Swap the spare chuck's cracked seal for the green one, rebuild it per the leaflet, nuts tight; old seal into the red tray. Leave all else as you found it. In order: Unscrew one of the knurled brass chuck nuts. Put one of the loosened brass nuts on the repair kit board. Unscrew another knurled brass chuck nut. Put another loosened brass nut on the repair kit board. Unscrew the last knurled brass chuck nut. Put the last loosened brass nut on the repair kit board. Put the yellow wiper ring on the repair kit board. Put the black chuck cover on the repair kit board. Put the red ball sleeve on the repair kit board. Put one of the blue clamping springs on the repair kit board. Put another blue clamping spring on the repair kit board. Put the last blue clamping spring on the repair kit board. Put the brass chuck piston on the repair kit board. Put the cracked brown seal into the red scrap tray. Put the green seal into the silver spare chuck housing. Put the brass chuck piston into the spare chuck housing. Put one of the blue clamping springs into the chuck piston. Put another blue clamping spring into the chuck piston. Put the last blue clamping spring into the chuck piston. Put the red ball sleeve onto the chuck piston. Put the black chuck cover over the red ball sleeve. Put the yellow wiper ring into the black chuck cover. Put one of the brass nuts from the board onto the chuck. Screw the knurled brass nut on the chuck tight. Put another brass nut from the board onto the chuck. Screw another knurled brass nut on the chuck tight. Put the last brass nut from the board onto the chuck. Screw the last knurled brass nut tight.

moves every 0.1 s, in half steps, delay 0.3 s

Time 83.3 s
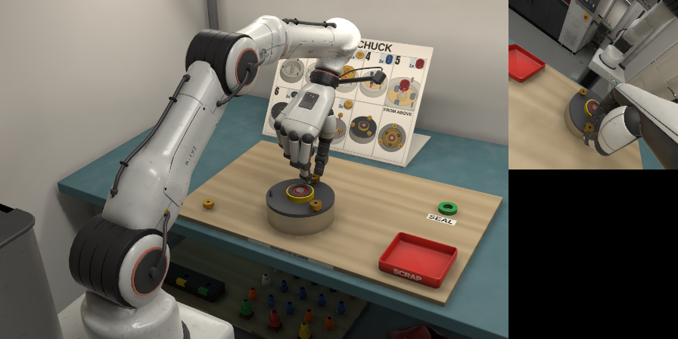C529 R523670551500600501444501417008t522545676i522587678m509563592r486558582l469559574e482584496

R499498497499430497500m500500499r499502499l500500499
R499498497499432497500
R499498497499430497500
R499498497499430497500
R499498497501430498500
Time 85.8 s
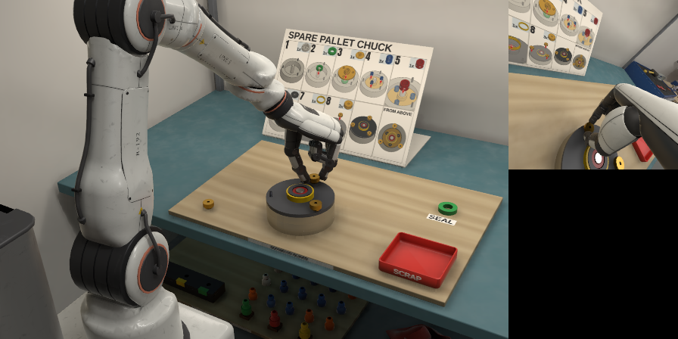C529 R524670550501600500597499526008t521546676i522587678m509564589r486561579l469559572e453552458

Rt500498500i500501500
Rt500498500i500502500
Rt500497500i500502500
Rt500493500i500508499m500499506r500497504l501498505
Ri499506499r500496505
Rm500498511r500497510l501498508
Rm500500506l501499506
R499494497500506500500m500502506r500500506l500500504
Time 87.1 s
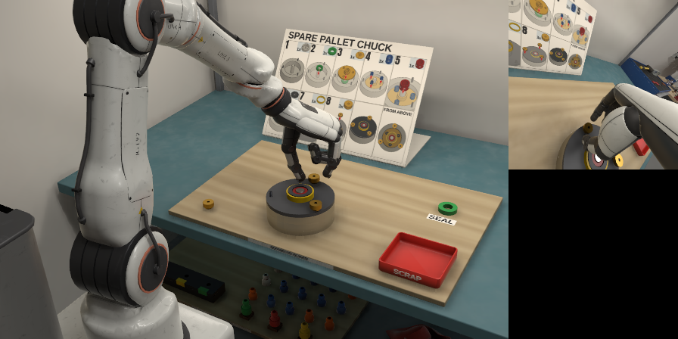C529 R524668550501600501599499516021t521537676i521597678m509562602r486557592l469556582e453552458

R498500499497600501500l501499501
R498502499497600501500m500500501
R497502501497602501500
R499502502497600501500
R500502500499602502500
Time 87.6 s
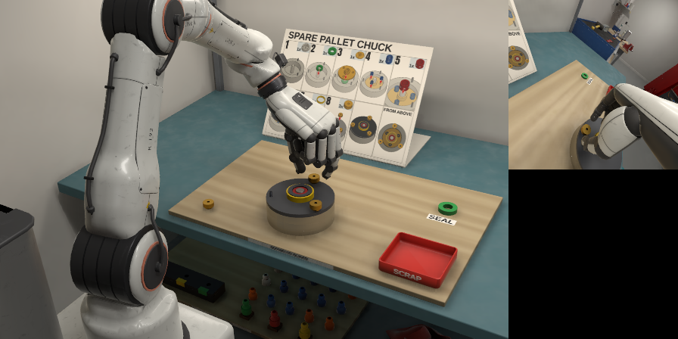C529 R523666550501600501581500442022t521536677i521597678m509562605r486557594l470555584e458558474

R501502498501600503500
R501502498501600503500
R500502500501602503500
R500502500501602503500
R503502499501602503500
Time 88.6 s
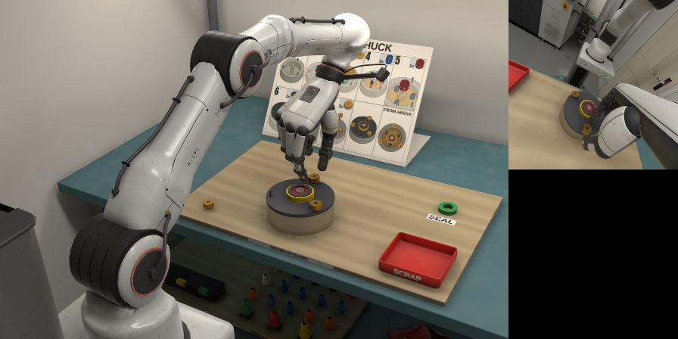C529 R523667552501600499421500439018t521539677i521596678m509562605r486557594l470555585e485585495

R501512498
R499504497t500499500i500498499
R499502497t500502499i500494498m500500499r500500498l500500499
R499500497501496498500t500507498i501491497m500499495r500500496l501500496
R501498498501490498500r500500496
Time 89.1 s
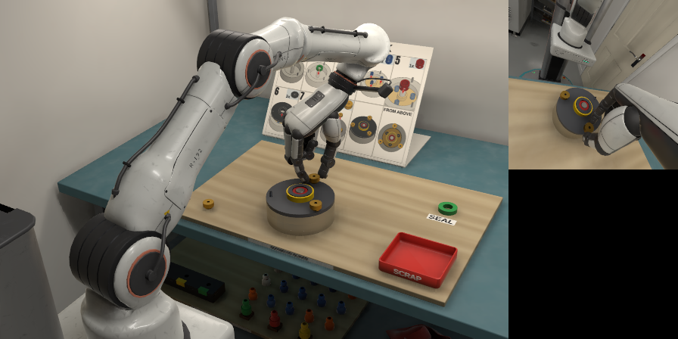C529 R523670552500600499406500465009t522544677i522587679m509562605r486557594l470555585e488583491

R501498498500478500500t501508498i501492498m500500495r500500496l501501496
R501498498500466500500m500500495r500500496l501501496
R499500497500456500500i501491498r500501496
R499498497500442500500m500500496r500501496l500501497
R499498497498434499500t500507498m500500496r500501496l500501497
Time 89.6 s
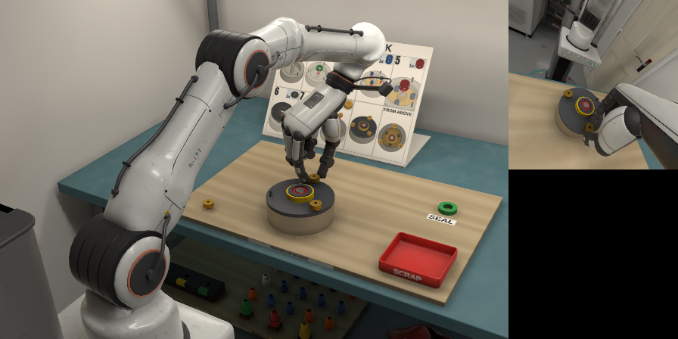C529 R523670551500600500411500454007t522545676i522586678m509562600r486557589l470556580e488584492

R499498497498432499500
R499498497498432499500m500500496r500501496l500501497
R499498497499430497500m500500496
R499498497497432496500
R499498497498430499500m500501497r499502498l500501499
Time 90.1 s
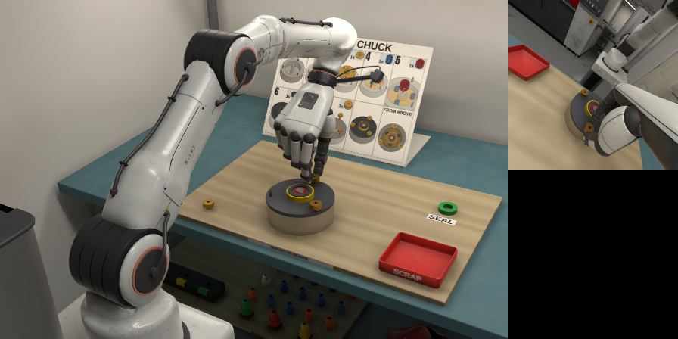C529 R523670551499600501450500413007t522545676i522586678m509562594r486558583l470558575e482584496

R501498498498430499500
R499498497499430497500
R498498499499430497500
R501498498501430498500
R501498498501430498500
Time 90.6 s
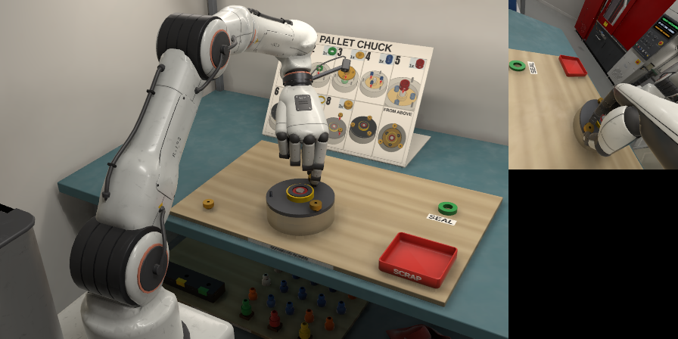C529 R523670551499600500513500401008t522545676i522586678m509563589r486560580l469559572e472576495

R499496497501430498500
R498498499501432498500
R499498497501432498500
R499496497500430500500
R499498497500432500500
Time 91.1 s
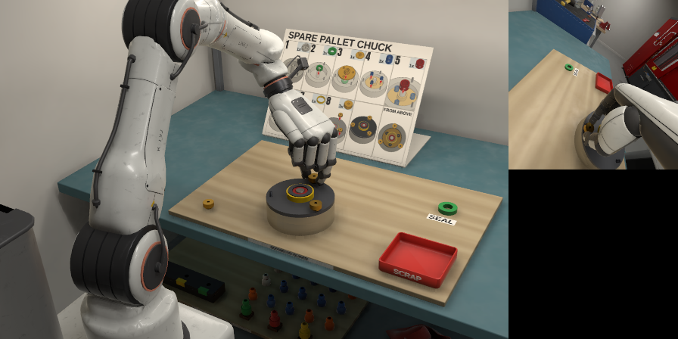C529 R523670550500600500571500429008t522545676i522586678m509563589r486560580l469559572e462565484

R499498497503432499500
R499496497503434499500
R499498497503440499500
R498498499503448499500
R499498497503462499500
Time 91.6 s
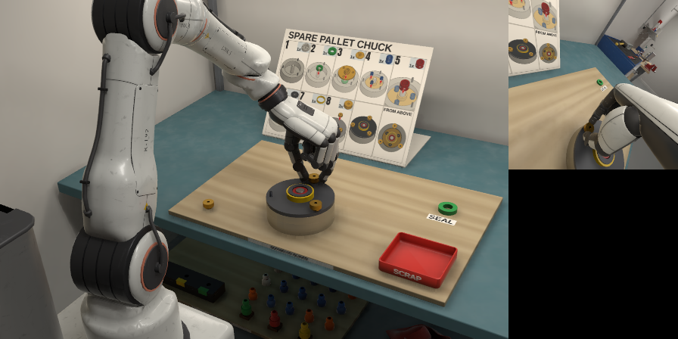C529 R524670550500600499599500486008t522545676i522586678m509563589r486560580l469559572e456556468

R497498496502474501500
R496498498502484501500
hold
hold
R499498497500500500500
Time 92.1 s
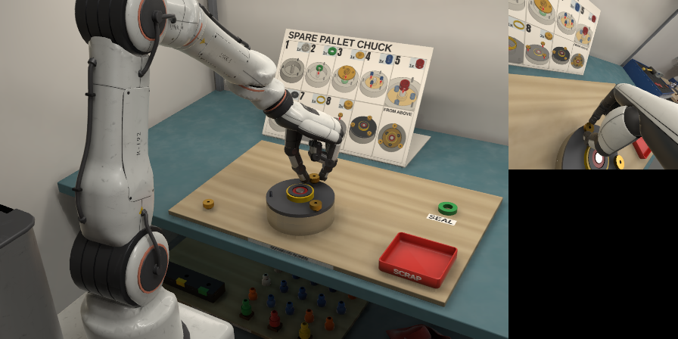C529 R524670550500600500597500524008t522545676i522586678m509563589r486560580l469559572e454552458

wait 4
Rt499506499i502490497m500501500r500501499
hold
hold
Ri501491497
Rt499503499i500496499
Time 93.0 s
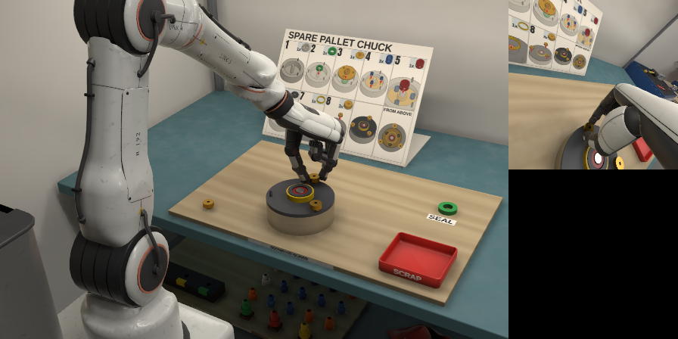C529 R524670550500600500597500526008t522545676i522586678m509564589r486560579l469559572e453552458

Rt500499500i500500501
Ri500501500
Rt500498500i500501500l499500500
Rt500498500i500502499r501500500
Rt500496500i500503499
Rt500492500i499510499m500501504r500499502l501498505
Rt500494500i499508500m500498509r499497508l501499505
Ri500505500m500495509r499498507l501499505
Rm500498509r500496506l502497505
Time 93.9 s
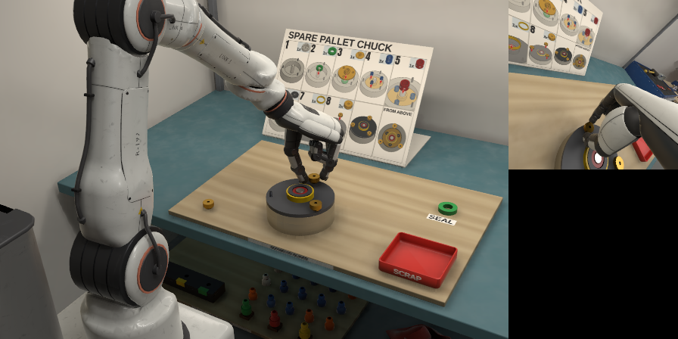C529 R524670550500600500597500526013t522542676i522590678m509564589r487561579l468559572e453552458

R498492499500508500500i500499500m499502506r500498505l502497505
R500482500500520500500m499502505l501498504
R500480500500538500500r500500503
R499486497500556500500m500500502r500501502l500500502
R498494499500574500500m500500502r500501502
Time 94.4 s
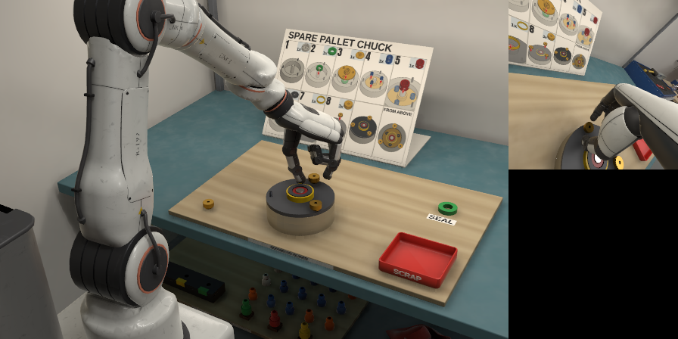C529 R524669550500600500597500523022t521536676i522598678m509562601r486556589l470555581e453552458

R500498500498592499500r500501502l500501502
R500502500497598501500
R497502501497602501500
R497502501497602501500l501500500
R498502499499600502500
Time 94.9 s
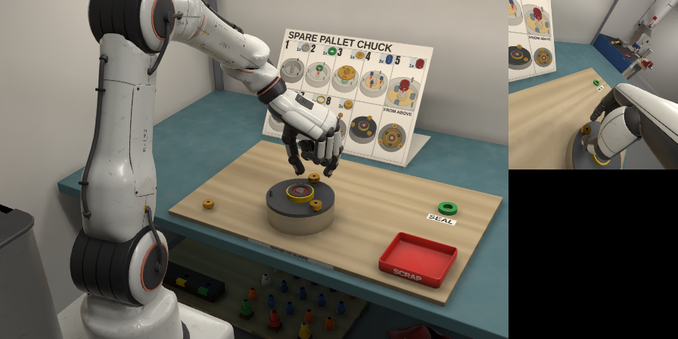C529 R524666550500600501594500466022t521536676i522597678m509562605r486557593l469555584e456556470

R501502498499600502500
R501502498499602502500
R500504500501600503500
R501502498501600503500
R501500498501600503500
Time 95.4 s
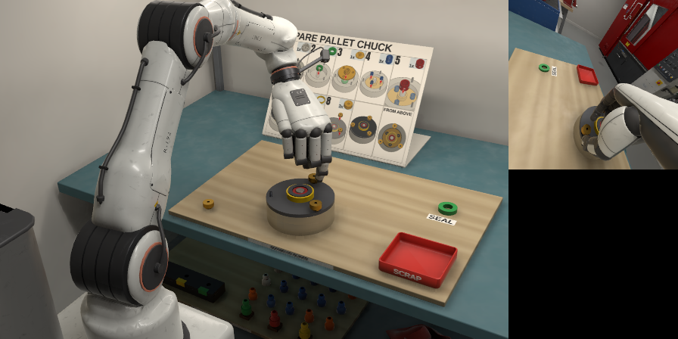C529 R523666551502600501526500403022t521536676i522597678m509562605r486557593l470556585e468571491

R503500499501602503500
R504500497503594504500t500506500i500494500
R502500496504580502500t500511500i500488500
R500504496504562502500t500503499i500496499m500500499l500500499
R501514498504542502500t500507499i500493498m500500496r500501497l500500497
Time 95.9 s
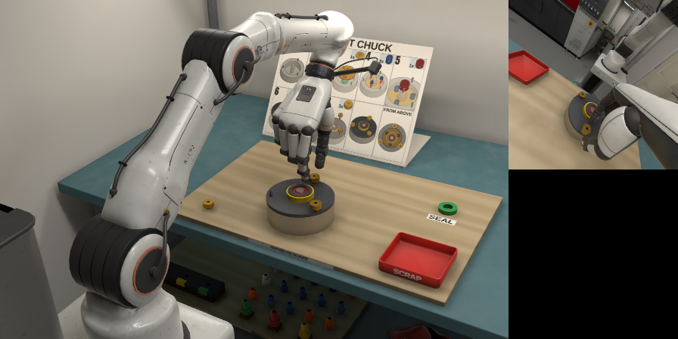C529 R523666552501600499437500422022t521536676i522597678m509562605r486557593l470556585e483585496

R501516498504524500500t500502500i500497500m500500501r500500501l500499500
R499512497t500501501i500499501m500500502r500500501l500500501
Rt500498500i500502500
Rt500503499i500498499m500500498r500500498l500501499
R501500498500496500500t501507498i501494498m500499495r500500496l501501496
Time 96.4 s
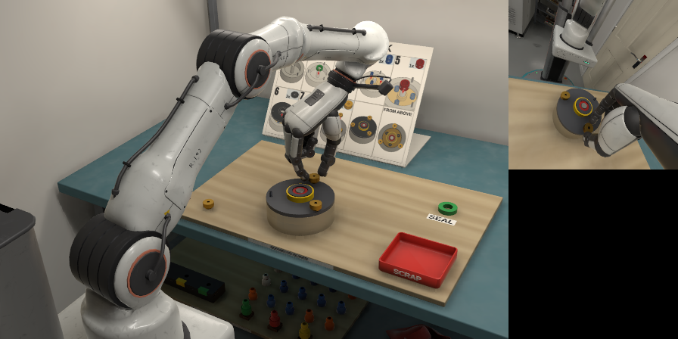C529 R523669552500600499407500464008t522545676i522587677m509562603r486557592l470555583e488583491

R501500498500488500500t501508498i501492498r500500496
R499498497500478500500m500500495r500500496l501501496
R499498497500466500500m500500495r500500496l501501497
R499498497500454500500r500500496l501501497
R499498497498442499500m500500496r500501496l500501497
